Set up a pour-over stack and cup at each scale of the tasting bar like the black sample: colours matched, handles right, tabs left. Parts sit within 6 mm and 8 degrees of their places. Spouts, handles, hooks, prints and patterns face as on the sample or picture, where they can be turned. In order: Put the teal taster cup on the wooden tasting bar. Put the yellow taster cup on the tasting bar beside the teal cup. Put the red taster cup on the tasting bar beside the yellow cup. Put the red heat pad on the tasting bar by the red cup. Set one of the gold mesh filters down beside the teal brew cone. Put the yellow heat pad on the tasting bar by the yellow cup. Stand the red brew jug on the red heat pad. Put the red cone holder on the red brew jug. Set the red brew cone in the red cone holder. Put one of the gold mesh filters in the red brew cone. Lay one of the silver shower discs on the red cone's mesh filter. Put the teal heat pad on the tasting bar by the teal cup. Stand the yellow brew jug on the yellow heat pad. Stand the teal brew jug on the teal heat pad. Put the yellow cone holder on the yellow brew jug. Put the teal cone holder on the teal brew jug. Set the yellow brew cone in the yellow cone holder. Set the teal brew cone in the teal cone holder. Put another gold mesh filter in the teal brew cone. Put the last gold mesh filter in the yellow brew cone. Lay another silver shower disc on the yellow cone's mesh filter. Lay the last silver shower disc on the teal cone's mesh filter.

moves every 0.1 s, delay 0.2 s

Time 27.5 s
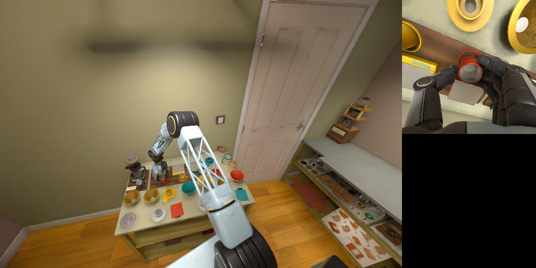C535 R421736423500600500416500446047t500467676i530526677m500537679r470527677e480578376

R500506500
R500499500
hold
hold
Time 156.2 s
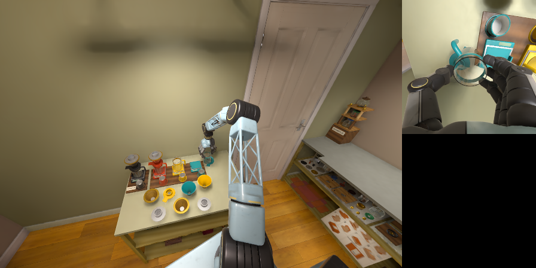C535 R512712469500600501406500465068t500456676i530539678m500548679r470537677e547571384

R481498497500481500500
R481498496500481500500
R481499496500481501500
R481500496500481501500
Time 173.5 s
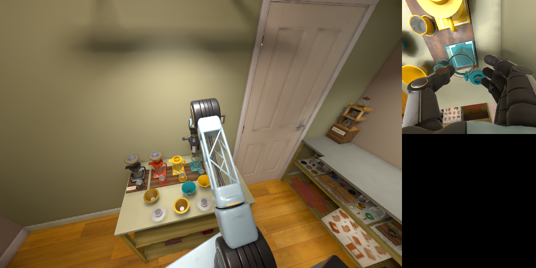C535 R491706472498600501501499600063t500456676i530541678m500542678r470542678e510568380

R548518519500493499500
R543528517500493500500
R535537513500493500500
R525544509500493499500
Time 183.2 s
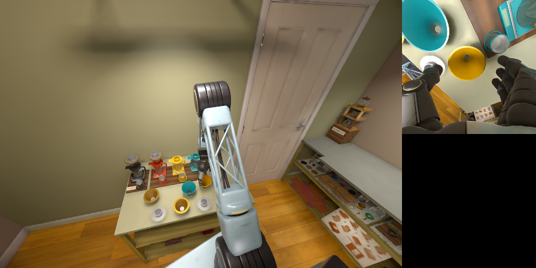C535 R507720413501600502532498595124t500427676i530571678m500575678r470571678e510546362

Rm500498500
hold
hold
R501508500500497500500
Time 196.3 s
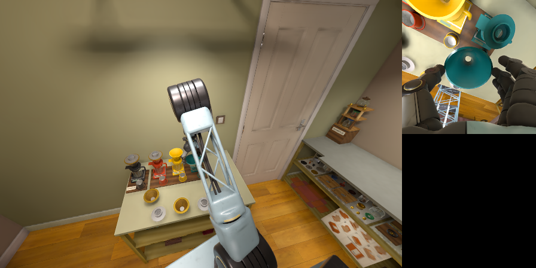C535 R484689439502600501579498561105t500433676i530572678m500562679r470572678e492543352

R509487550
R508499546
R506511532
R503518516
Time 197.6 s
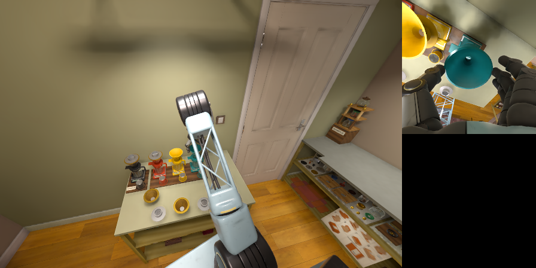C535 R488688464502600501579498561105t500433676i530572678m500562679r470572678e494556366

R500505501
R500505500
R500506500
R500505500
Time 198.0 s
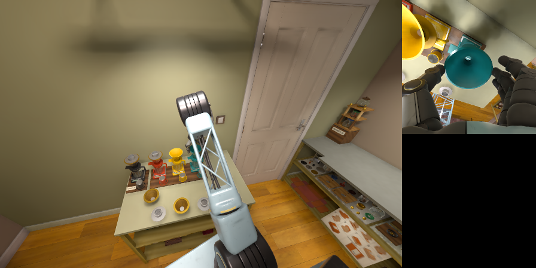C535 R488690464502600501579498561105t500433676i530572678m500562679r470572678e494557367

R500506499
R500506499
R500506499
R500505500
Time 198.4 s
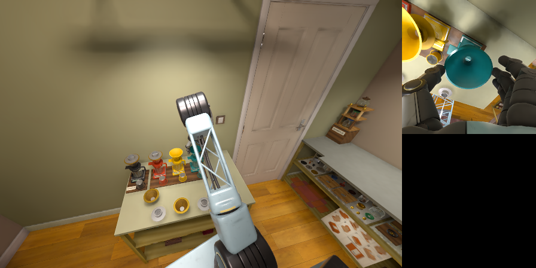C535 R488693464502600501579498561105t500433676i530572678m500562679r470572678e493558368

R500505500
R500499500
hold
hold
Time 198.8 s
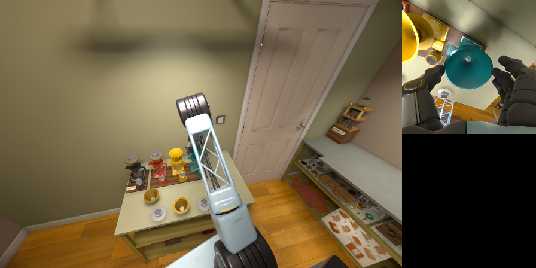C535 R488695464502600501579498561105t500434676i530572678m500562679r470572678e493559369

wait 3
Rt500505501m500493501
Rt500502500m500498500
R500499500t500499500m500501500
Ri500501500r500501500
Rt500499500i500502500r500502500
Rt500499500m500501500
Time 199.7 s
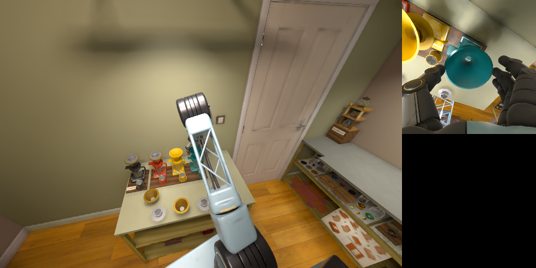C535 R488694464502600501579498561109t500432676i530574678m500564679r470574678e493559369

Rt500497500i500503500m500502500r500503500
R500497500t500497500i500501500m500502500r500501500
R500486499t500498500
R500475496t500497500i500498500m500505500r500498500
R496470481t500497500i500497500m500506499
R492474465t500497500r500498500
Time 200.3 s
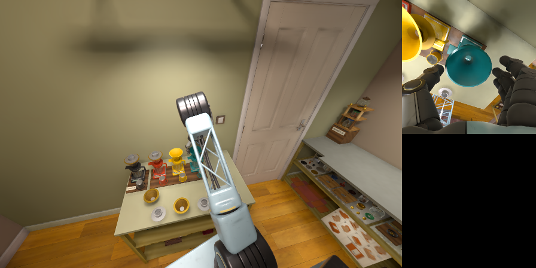C535 R488689464502600501579498561114t500429676i530575678m500567679r470574678e494556366

R488485451
R488497446t500498499
R488507445
R487510446
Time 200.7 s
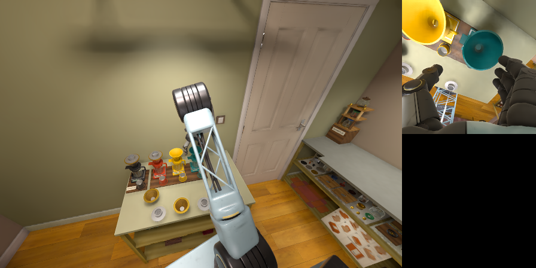C535 R484682447502600502579498561121t500427676i530572678m500571678r470573678e493543354

R487512446
R487514446
R488516447
R488516447
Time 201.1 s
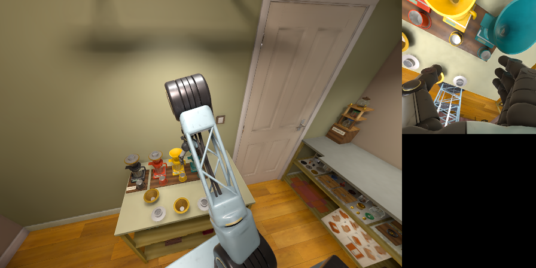C535 R479687424502600502579498561122t500426676i530572678m500572678r470573678e491536342

R488516447
R488516447
R488519448
R488521449
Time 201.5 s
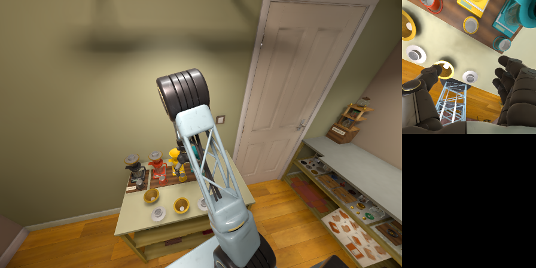C535 R474694403502600502579498561122t500426676i530572678m500572678r470573678e488532334

R488524451
R489528452
R490533456
R491538461
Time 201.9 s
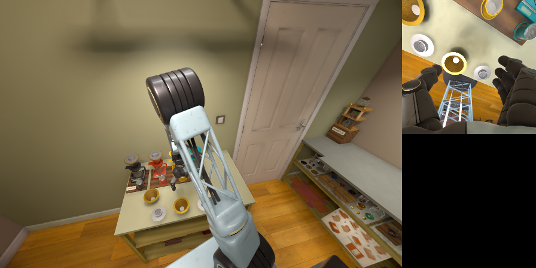C535 R470704383502600502579498561122t500426676i530572678m500572678r470573678e483532330

R493542468
R495544476
R497538486
R499529494
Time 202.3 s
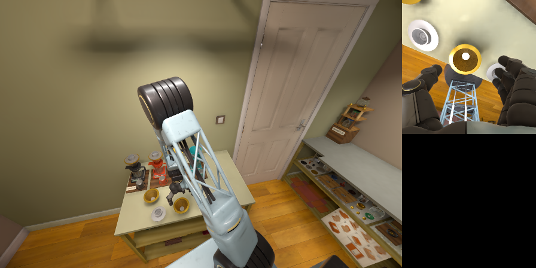C535 R467720369502600501579498561122t500426676i530572678m500572678r470573678e475540337

R500515498
hold
R500500500
hold
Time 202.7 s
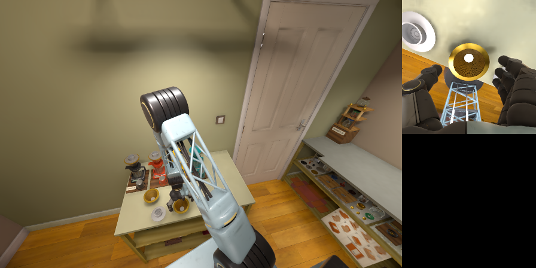C535 R466728367502600501579498561122t500426676i530572678m500572678r470573678e473546343

hold
R499508500
R498517500
R499522500
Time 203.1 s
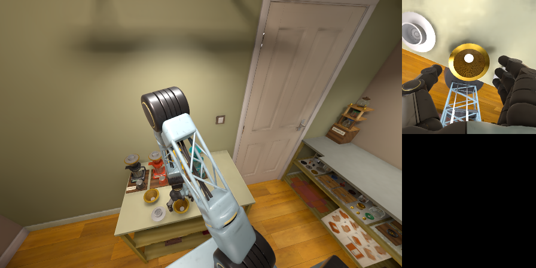C535 R466729368501600501579498561122t500426676i530572678m500572678r470573678e473546344

R499518501
R500510500
R500504500
hold
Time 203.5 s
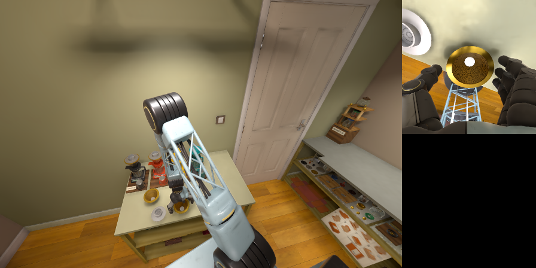C535 R466736367502600501579498561122t500426676i530572678m500572678r470573678e471553350

hold
hold
Rt500510501m500491501
hold
Rt500509501m500491501
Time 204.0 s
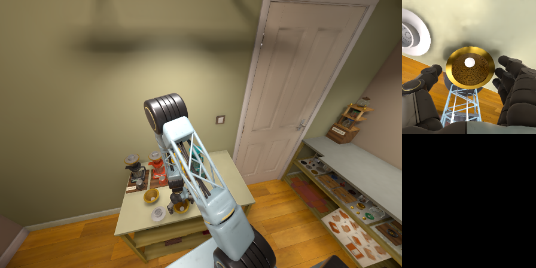C535 R466737367501600501579498561119t500427676i530572678m500570678r470573678e471553350

Rt500507500m500493500
Rt500509501m500491501
Rt500511501m500492501
Rt500512501
Rt500512501
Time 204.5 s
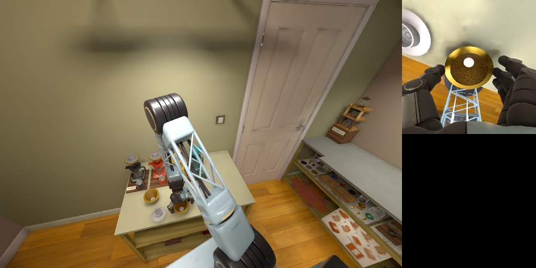C535 R466737367501600501579498561107t500435676i530572678m500565679r470573678e472553350

hold
hold
R501485501
R501469503
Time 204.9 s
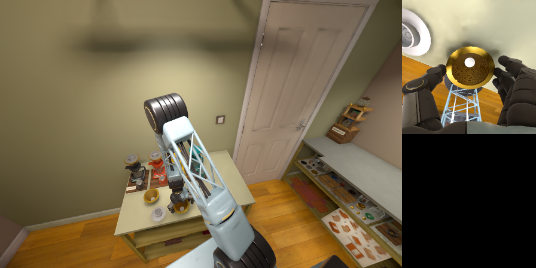C535 R466736367501600501579498561106t500438677i530572678m500567679r470573678e472553350

R502454508
R503448514
R505447523
R507449529
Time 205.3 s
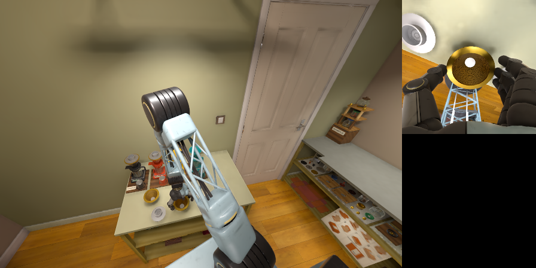C535 R466723370501600501579498561106t500438677i530572678m500568679r470573678e476540338

R509454536
R509458542e520485490
R510463547e518491499
R512467550e514496505
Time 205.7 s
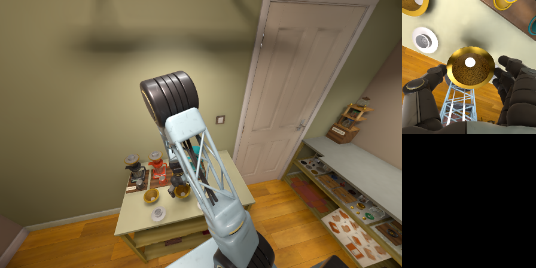C535 R469703382501600501579498561106t500438677i530572678m500568679r470573678e484531329

R512472551e510501510
R512476552e508504514
R512478554e507507517
R513478555e506509519
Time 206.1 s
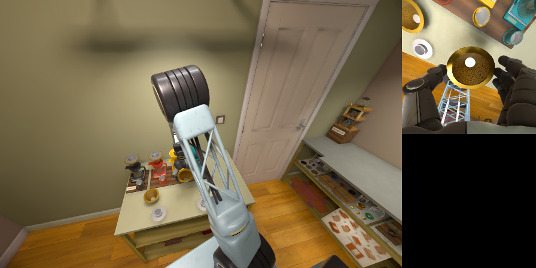C535 R474690402502600501579498561106t500438677i530572678m500568679r470573678e489530332

R512479554e505510520
R512479554e505511521
R512479554e505513523
R513478554e505514524
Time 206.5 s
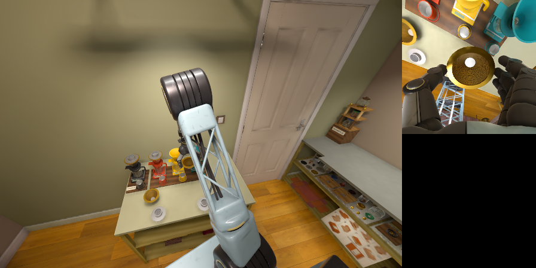C535 R479681424502600501579498561106t500438677i530572678m500568679r470573678e492534341

R513479554e505516525
R512481554e505518526
R512492551e504523530
R510507546e502527532
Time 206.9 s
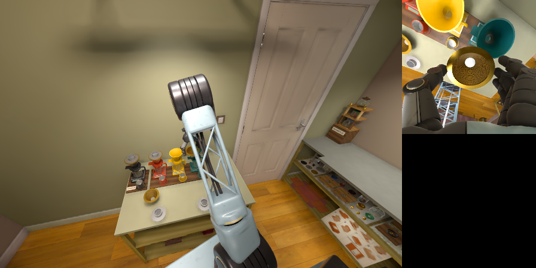C535 R484673446502600501579498561106t500438677i530572678m500568679r470573678e494541351

R507529531e499528530
R504544517e497526525
R501544505e496520518
R500533501e497514511
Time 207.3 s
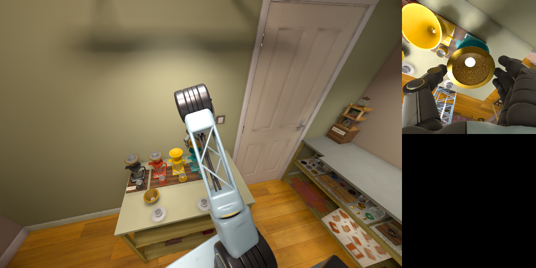C535 R487676461502600500580498561106t500438677i530572678m500568679r470573678e494550360

R499517500e498506505
R500506499e499502501
Re500499499
hold
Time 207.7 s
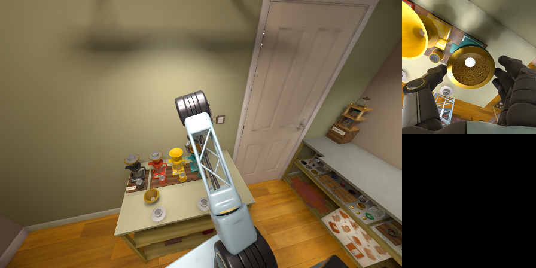C535 R487690463502600501579498561106t500438677i530572678m500568679r470573678e493556366

hold
R500500500500500501500
R501501500501500502500
R501503500
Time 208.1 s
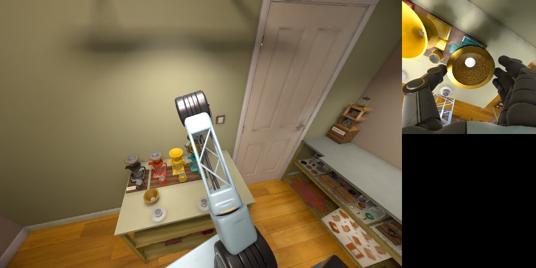C535 R487690463502600501579498561106t500438677i530572678m500568679r470573678e493556366

R501505499
R500506500
R500506500
R500505500
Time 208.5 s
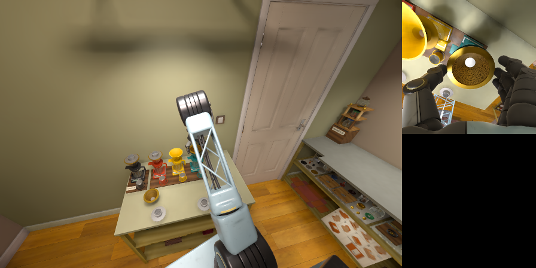C535 R488691463500600502579499561106t500438677i530572678m500568679r470573678e494556367

R500506500
R500506500
R500505500
R500499500
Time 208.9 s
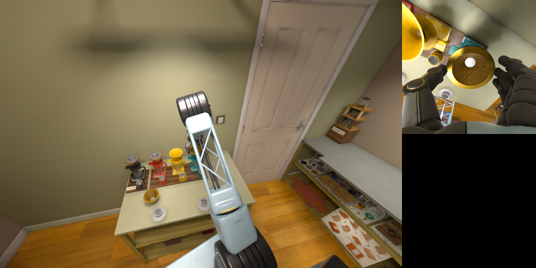C535 R487693463500600502579499561106t500438677i530572678m500568679r470573678e494557368

R500499500
hold
hold
hold
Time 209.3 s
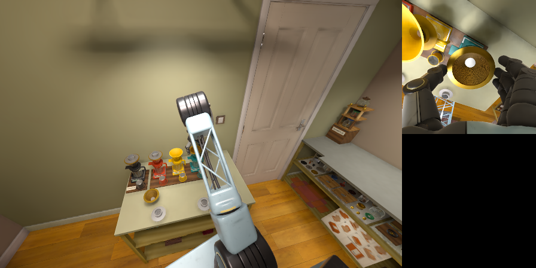C535 R487693463500600502579499561106t500439677i530572678m500568679r470573678e494557367

hold
Rt500505500m500493501
R500499500t500501500m500499500
Rt500499500i500501500m500501500r500501500
hold
Rt500499500i500502500m500501500r500502500
Rt500499500i500502500r500502500
Rt500496500i500504500m500503500r500504500
R500498499i500503500r500503500
R500486499t500494500i500501500r500501500
R497474497t500492500i500499500r500498500
R486467486500499500500t500492499
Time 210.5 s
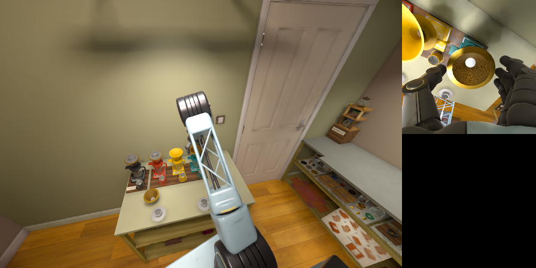C535 R487693463500600502579499561115t500434677i530576678m500573679r470577678e494556367

R473471473500497500500t500493498i500499500m500501499
R463481464500495500500
R460492460499495500500t500496499
R459501459499495499500m500501500
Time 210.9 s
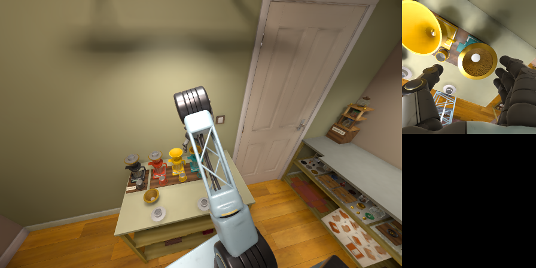C535 R480681456500600503578499563124t500426676i530575678m500573678r470575678e491547357

R458505460499494499500
R458507459500494500500
R459509459500494500500
R460510459499495500500
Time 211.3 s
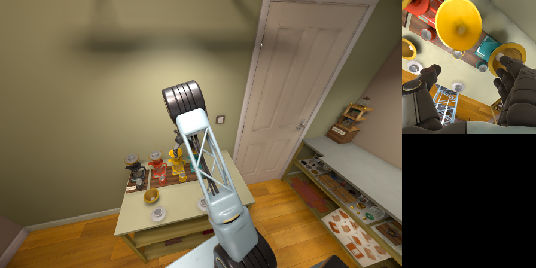C535 R464681440500600502573498569128t500423676i530575678m500575678r470575678e485542347

R459511460499495500500
R459511460499495500500
R459511460500494500500
R459512459500494500500
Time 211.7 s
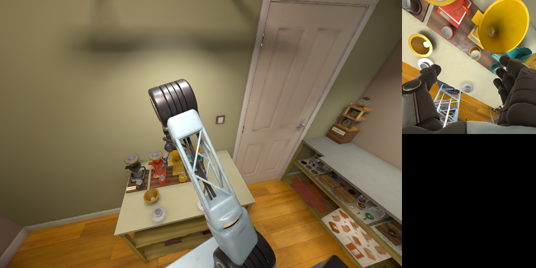C535 R447685423500600502567499574128t500423676i530575678m500575678r470575678e478540339

R459514460500494500500
R461517461499494500500
R462521462500494500500
R464527464500495500500
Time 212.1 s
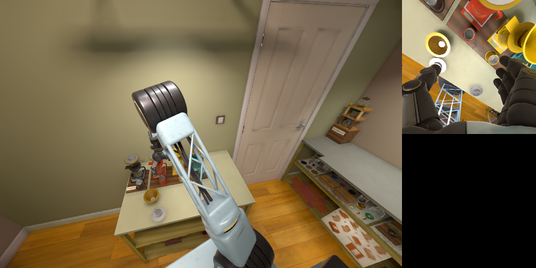C535 R430691407500600502561498579128t500423676i530575678m500575678r470575678e470541332

R465533466500495500500
R470539471499495500500
R475545476500494500500
R483549482500494500500
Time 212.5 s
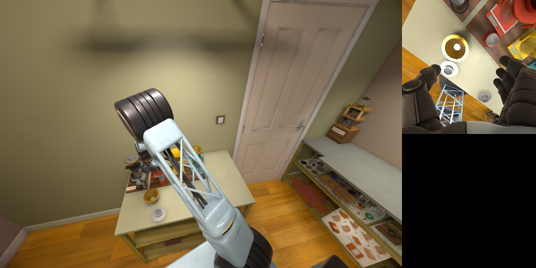C535 R416702392501600502555498584128t500423676i530575678m500575678r470575678e459547330

R488549487500495500500
R494542494500496501500
R497531498500497501500
R500516499
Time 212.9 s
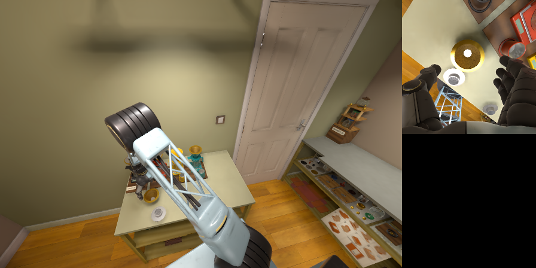C535 R409722385502600501548498588128t500423676i530575678m500575678r470575678e450559333

hold
R501500500
hold
hold
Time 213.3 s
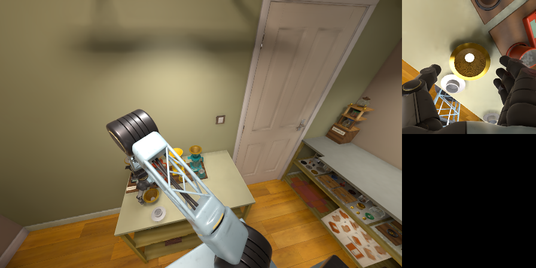C535 R409728385501600501546498589128t500423676i530575678m500575678r470575678e449561335

hold
R499508501t500502500i500498500m500498500r500498500
R498517502i500499500m500499500r500499500
R498522502t500507501i500497501m500497501r500497501
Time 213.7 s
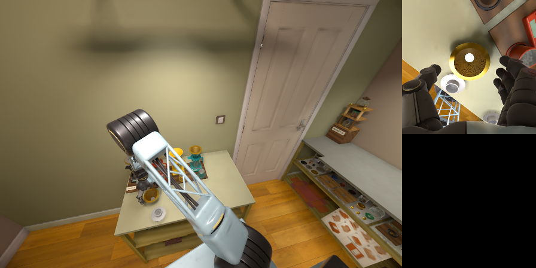C535 R409728385501600502546498589128t500423676i530575678m500575678r470575678e448562336

R499519501t500500501i500499500m500499500r500499500
R501511499t500504501i500497500m500497500r500497500
Rt500508502i500495501m500495501r500495501
Rt500499499i500499500m500501500r500500499
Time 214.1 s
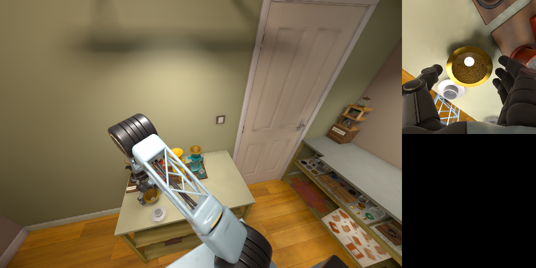C535 R408736386501600501546498589122t500426677i530573678m500572678r470572678e446568338

Rt500497499i500501500m500502500r500501500
hold
Rt500506500m500491501
Rt500507501m500491501
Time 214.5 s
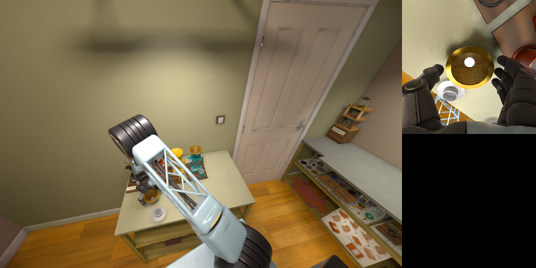C535 R408736385501600501546498589121t500427676i530571678m500572679r470571678e446568338

Rt500507501m500491501
Rt500506500m500494500
Rt500505500m500494500
Rt500505500m500494500
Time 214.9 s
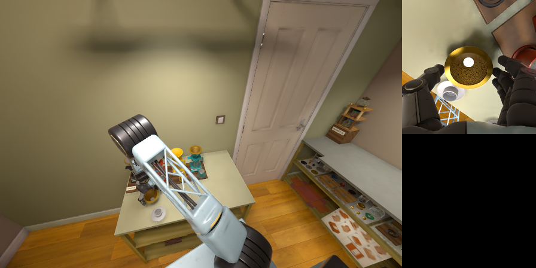C535 R408736385501600501546498589106t500434677i530571678m500563679r470572678e446568338

Rt500507501
Rt500508501
Rt500509501
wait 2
R501485502
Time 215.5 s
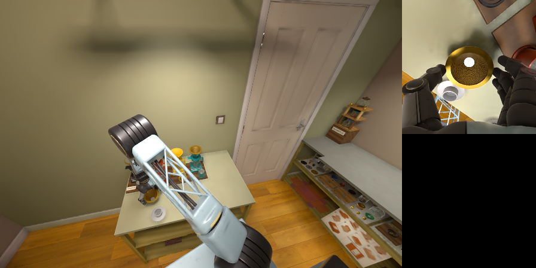C535 R408736385501600501546498589105t500436677i530572678m500565679r470572678e446568338

R502470504
R505454509500499500500
R510449514
R513447523500498500500
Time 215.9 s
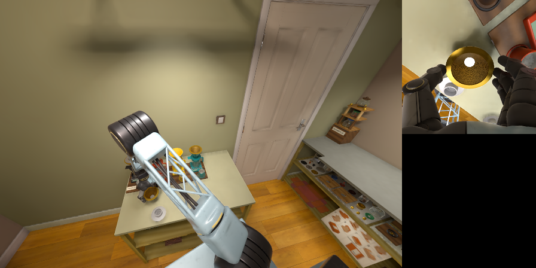C535 R409726387501600502546498589105t500436677i530572678m500565679r470572678e449561336

R516450528
R518453532
R520456535500499499500
R522459538
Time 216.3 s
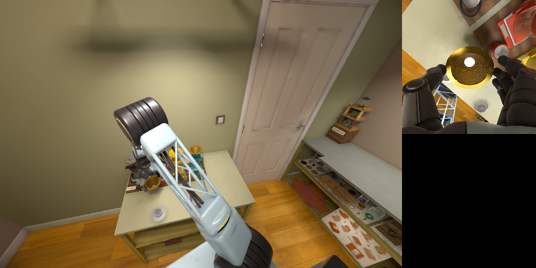C535 R415706398500600502544498590105t500436677i530572678m500565679r470572678e460549335

R523462539500499500500
R524464541
R524465542500498500500
R524466543
